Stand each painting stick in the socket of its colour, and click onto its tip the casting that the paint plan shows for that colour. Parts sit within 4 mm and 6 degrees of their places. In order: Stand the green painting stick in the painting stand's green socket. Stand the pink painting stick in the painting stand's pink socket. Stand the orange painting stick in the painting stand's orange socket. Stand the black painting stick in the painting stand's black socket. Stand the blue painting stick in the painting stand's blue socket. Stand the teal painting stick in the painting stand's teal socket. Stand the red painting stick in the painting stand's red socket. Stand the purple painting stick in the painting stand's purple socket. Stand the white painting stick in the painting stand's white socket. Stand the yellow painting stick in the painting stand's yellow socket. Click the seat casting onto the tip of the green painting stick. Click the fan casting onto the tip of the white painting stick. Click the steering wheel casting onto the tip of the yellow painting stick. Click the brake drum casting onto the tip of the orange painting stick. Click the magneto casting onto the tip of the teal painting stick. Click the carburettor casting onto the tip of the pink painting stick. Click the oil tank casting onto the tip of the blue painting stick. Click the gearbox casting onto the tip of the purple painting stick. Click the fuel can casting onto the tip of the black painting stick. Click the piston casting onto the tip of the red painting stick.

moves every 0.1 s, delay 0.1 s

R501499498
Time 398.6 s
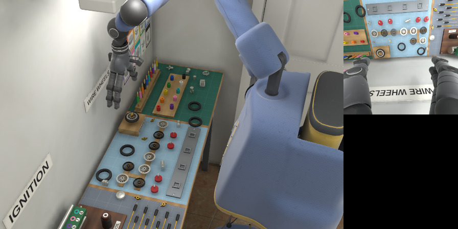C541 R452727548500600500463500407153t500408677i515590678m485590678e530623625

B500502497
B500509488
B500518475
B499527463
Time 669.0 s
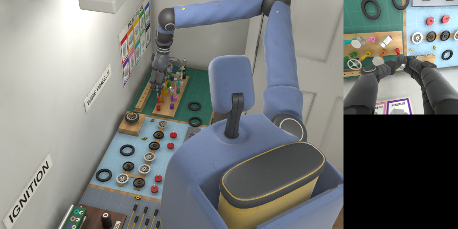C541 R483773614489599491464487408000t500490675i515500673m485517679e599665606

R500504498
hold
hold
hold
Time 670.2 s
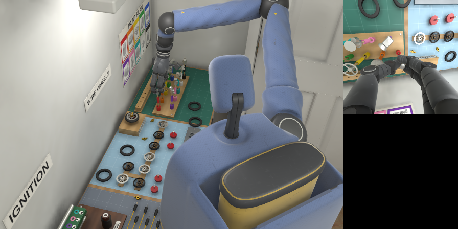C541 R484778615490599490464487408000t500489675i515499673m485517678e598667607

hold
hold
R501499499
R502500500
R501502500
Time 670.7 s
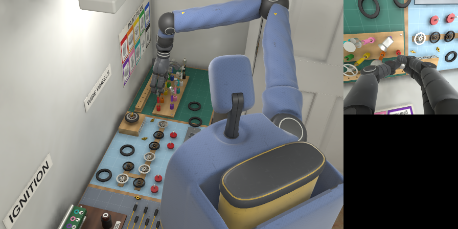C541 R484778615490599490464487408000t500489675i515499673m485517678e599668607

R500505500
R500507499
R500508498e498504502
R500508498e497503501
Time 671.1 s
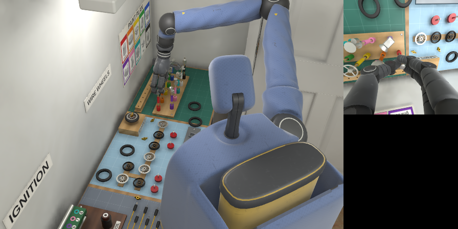C541 R484779615489599490464487408000t500490675i515499673m485517678e599668607

Rt500524487m500475490
R500502499
R500496499
R500491498
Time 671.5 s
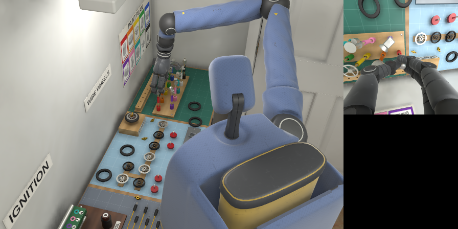C541 R484779616489599490464486408000t500490675i515499673m485518679e599668607

R500487497
R500489497
hold
hold
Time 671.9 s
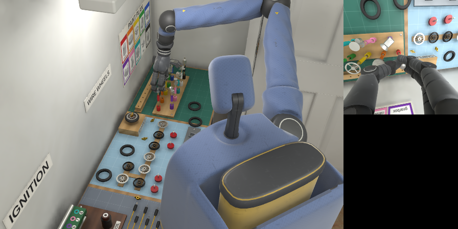C541 R484775615490599490464487408000t500491675i515500673m485518679e599666606

hold
hold
R499503498t500521489i500492496m500475490
R499507497t500516492i500496498m500479492
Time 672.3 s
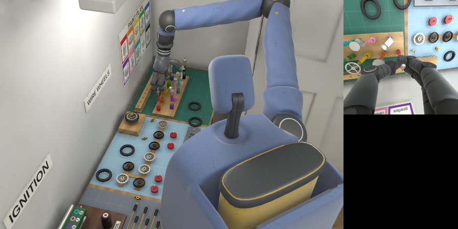C541 R484776615490599490464486408000t500491675i515500673m485518679e599666606

R500507498t500513494i500499499m500482493
R500504499t500510495i500500501m500484494
R500501498t500509496i500501501m500485495
Rt500508497i500501501m500487496
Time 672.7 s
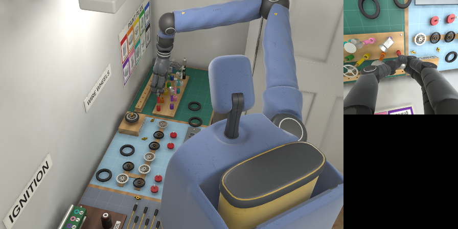C541 R484779615490599490464487408000t500490675i515501674m485518679e599668607

Rt500507497i500502501
Rm500488496
Rt500505498m500491497
Rt500502499i500501500m500497499
Rt500499500m500501500
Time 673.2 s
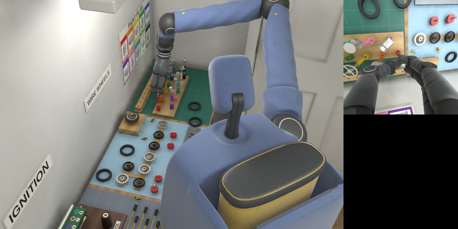C541 R484778615490599490464487408000t500489675i515502675m485519679e599668607

Rt500498500i500502500m500502500
R499500499t500497500i500503500m500503500
Rt500496500i500505500m500504500
Rt500489501i500516502m500508499
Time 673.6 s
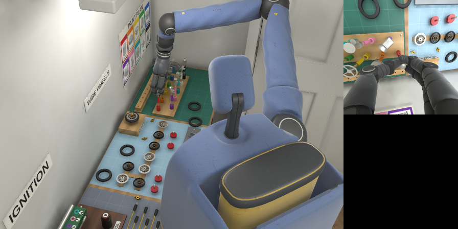C541 R484779615490599490464487408006t500486675i515505675m485522679e598668607

Rt500490501i500516503m500504499
Rt500492501i500514503m500500499
hold
Rm500497500
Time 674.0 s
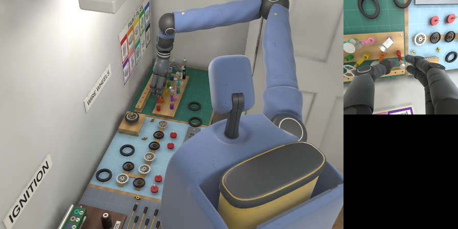C541 R484779615490599490464487408026t500475677i515522678m485525678e598668607

Ri500502500
Rm500499500
Ri500501500
hold
R500496499
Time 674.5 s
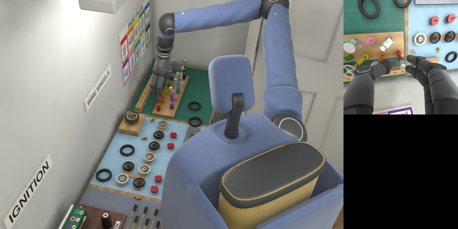C541 R484779615490599490464487408026t500475677i515523678m485524678e598668607

R500486500
R499476503500499499500e498487495
R498470515502495498500e490480492
R497468529504492497500e482478491
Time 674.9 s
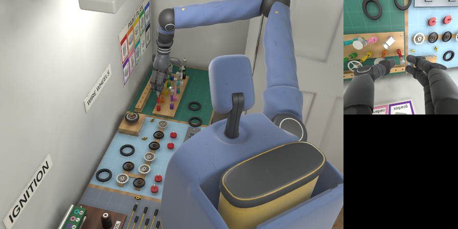C541 R484770618491599490466488407026t500475677i515523678m485524678e597662604

R497468537505491496500e477478490
R497468538505490496500e475478489
R497468537505490496500e474479489
R498469535505491497500e474481489
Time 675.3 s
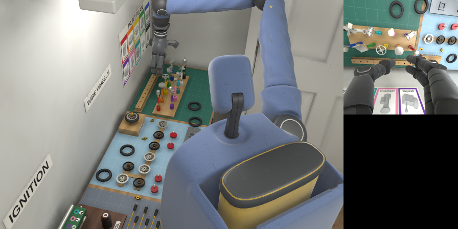C541 R483757635497600495480495402026t500475677i515523678m485524678e588652600

R498475528505493497500e477484490
R498482520504495498500e480485490
R499489510502497498500
hold
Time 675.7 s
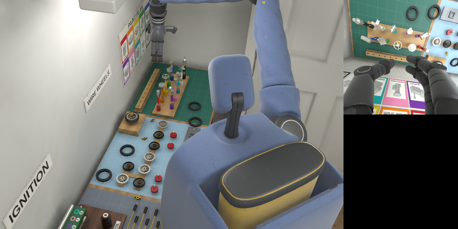C541 R483749644500600499488499401026t500475677i515523678m485524678e580645595

hold
R500500499501500500500
hold
R500499498500501500500
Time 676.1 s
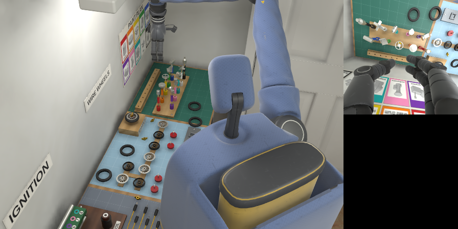C541 R483749645500600500488500401026t500475677i515523678m485524678e580645595

R503503501500505500500
R506507505500510500500
R510512508500514500500
R512514510501517500500
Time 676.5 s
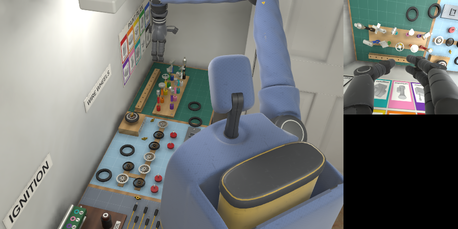C541 R486754648500600500472500404026t500475677i515523678m485524678e582648597

R513514510501519500500
R513514510500519500500
R513515510500519500500e507515508
R513515510500519500500
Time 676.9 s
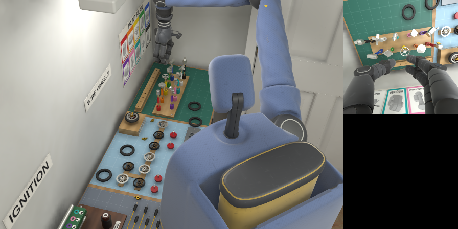C541 R491760652500600500448500414026t500475677i515523678m485524678e587654601

R513515510501518500500
R513515510501518500500
R512514509500518500500
R510514508500516500500
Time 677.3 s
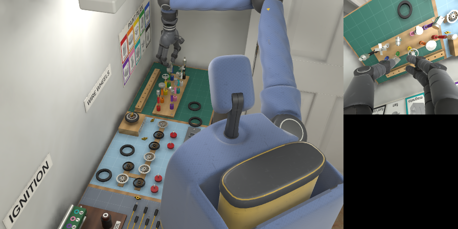C541 R497767657500600500427500432026t500475677i515523678m485524678e591661604

R506516504500509500500
R502517501501503500500
R498511500
R496502499e493501501
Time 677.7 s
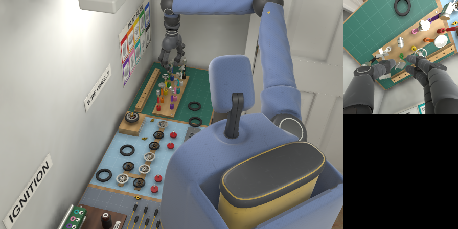C541 R498774659500600500421500438026t500475677i515523678m485524678e592665606

R496498498500500500500
R497497498
R497498499
R497499499
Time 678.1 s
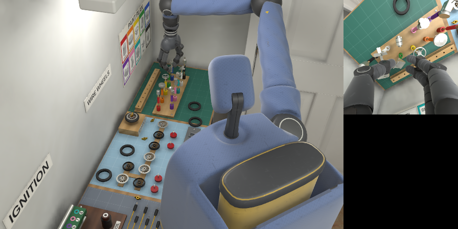C541 R497774659500600500421500438026t500475677i515523678m485524678e590664606

hold
R497498498
hold
R497498499
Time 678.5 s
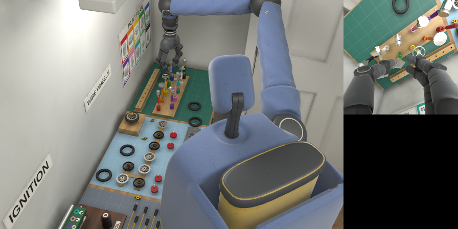C541 R496774659500600500421500438026t500475677i515523678m485524678e589664606

hold
R497499499
hold
R497498498
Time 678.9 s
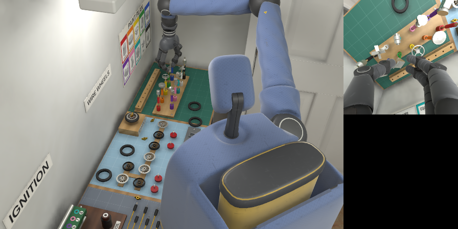C541 R495774659500600500421500438026t500475677i515523678m485524678e588665606

hold
hold
hold
R501499499
hold
